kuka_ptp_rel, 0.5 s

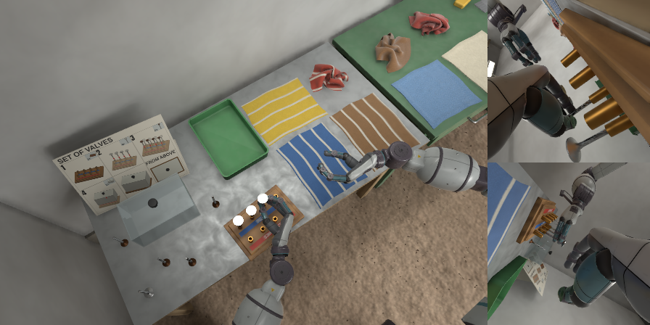R joints 91 69 -60 106 -14 31 2, 798 -222 174, 88 47 -1, -47 88 0, 41, tips 21 27 153, 30 88 155, 6 89 154. L joints 87 47 -68 119 -27 -32 -6, 818 45 122, 99 6 12, -6 100 0, 3, tips 22 -44 153, 29 -68 155, 5 -68 155. Torso joints 292. Base. Camera 526 261 1268, 37 -20 -91, -58 -81 -6

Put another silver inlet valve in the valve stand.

R: GRIP(41.4)
L: PTP_REL {A1 -0.98, A2 -0.24, A3 0.36, A4 -0.43, A5 -1.09, A6 0.43, A7 0.34}
L: GRIP(0.0)
